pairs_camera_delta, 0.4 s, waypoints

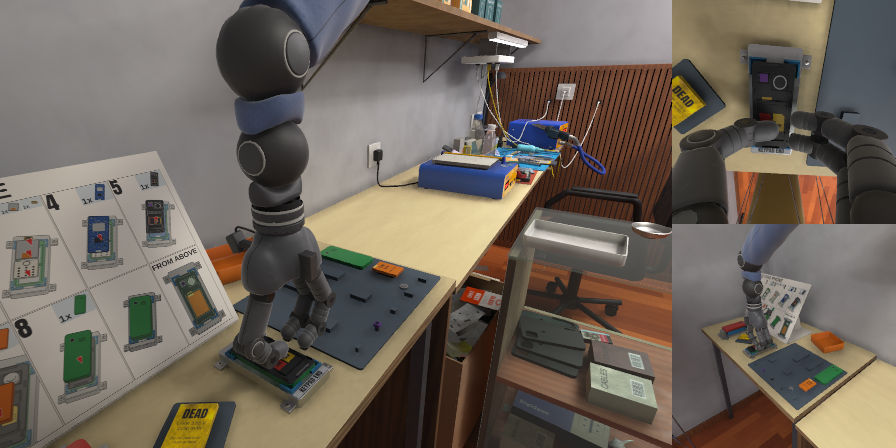R -63 167 501, 2 93 37, 57 -32 76, 12, tips 0 -18 158, 15 16 160, -15 16 160. Camera 1150, -2 -93 -37

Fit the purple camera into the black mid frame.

position x=+10 y=-19 z=-3 rotation rx=+0.8 ry=-0.8 rz=+4.0 grip=-1 thumb thumb_x=+0 thumb_y=+1 thumb_z=+0 index index_x=+0 index_y=-1 index_z=+0 middle middle_x=+0 middle_y=+0 middle_z=+0
